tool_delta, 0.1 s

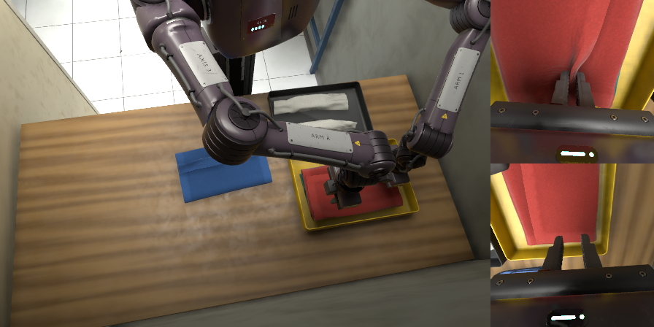R 271 886 222, 0 100 0, 18 0 -98, 26. L 443 972 301, 0 100 0, -17 0 98, 10. Base. Camera 1012, 3 94 33, 100 -3 0

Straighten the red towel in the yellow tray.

R500500500 L500497500500500500499 B500500500
